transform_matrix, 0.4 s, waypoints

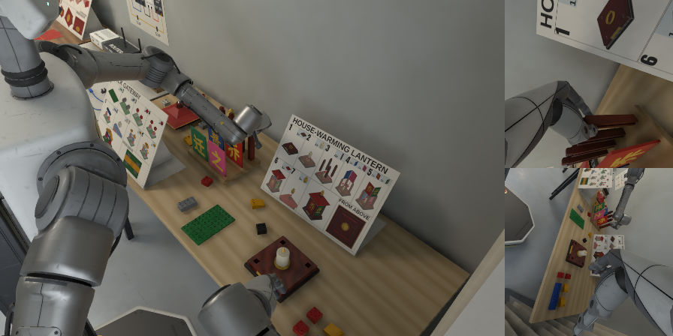R 289 -432 333, 42 -31 -85, 37 92 -15, 104, tips 9 -10 133, 25 112 135, 7 113 135, -11 113 131. L 686 296 154, -9 60 -80, -99 -16 -1, 4, tips 16 -36 134, 18 -65 136, 7 -47 71, -11 -45 62. Base. Camera 61 -699 1031, 40 63 -67, 85 -53 1
right matrix: -0.829 0.371 0.418 0.289 0.254 0.916 -0.310 -0.432 -0.498 -0.151 -0.854 0.333; gripper: 0.104; thumb: 0.009 -0.010 0.133; index: 0.025 0.112 0.135; middle: 0.007 0.113 0.135; ring: -0.011 0.113 0.131
left matrix: 0.129 -0.988 -0.089 0.686 -0.786 -0.156 0.598 0.296 -0.604 -0.007 -0.797 0.154; gripper: 0.004; thumb: 0.016 -0.036 0.134; index: 0.018 -0.065 0.136; middle: 0.007 -0.047 0.071; ring: -0.011 -0.045 0.062
base: 0.000 0.000 0.000

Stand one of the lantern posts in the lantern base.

right matrix: -0.829 0.371 0.418 0.289 0.253 0.916 -0.311 -0.432 -0.498 -0.152 -0.854 0.333
left matrix: 0.086 -0.994 -0.061 0.684 -0.795 -0.105 0.597 0.291 -0.600 -0.003 -0.800 0.202; gripper: 0.000; thumb: 0.019 -0.064 0.123; index: 0.022 -0.038 0.123; middle: 0.007 -0.048 0.068; ring: -0.011 -0.045 0.061
